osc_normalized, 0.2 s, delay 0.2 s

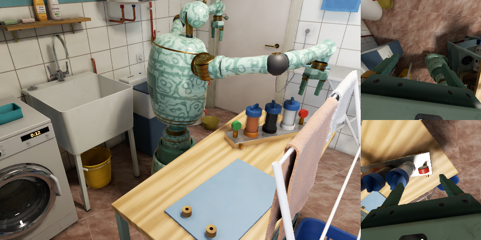R 532 -445 1053, -17 -1 -99, 99 -4 -17, 92. L 482 426 1168, 0 0 -100, 0 -100 0, 110. Base. Camera -469 -1319 1539, 31 82 -47, 93 -36 -1

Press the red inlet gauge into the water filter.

[-0.108, 0.073, 0.065, 0.001, -0.070, 0.002, -1.00, 0.000, 0.000, 0.000, 0.000, 0.000, 0.000, -1.00, 0.000, 0.000, 0.000]
